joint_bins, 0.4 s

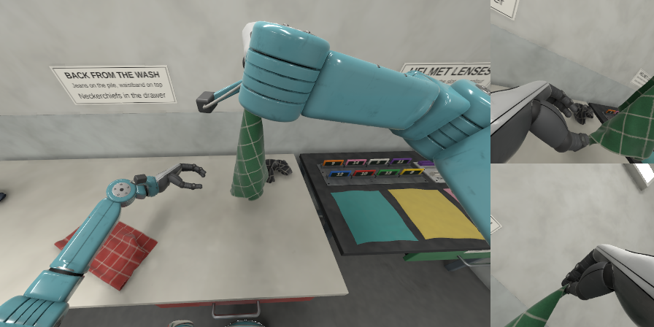R joints 99 16 -72 118 16 -106 71, 504 -22 1402, 75 -6 -66, 67 6 74, 0, tips 11 45 123, 21 48 125, 5 54 127. L joints 19 30 -12 91 89 -48 19, 515 156 1065, -1 -94 -34, -100 1 0, 44, tips 15 -17 124, 21 -76 125, 4 -76 125. Torso joints 437. Base. Head 0 42. Camera 115 0 1500, 74 0 -67, 0 -100 0

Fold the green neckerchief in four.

120 146 139 141 138 158 120 0 128 128 128 128 128 128 128 128 128 128 128 128 128 128 128 128 117 128 128 128 128 128 128 128 128 128 128 128 128 128 128 128
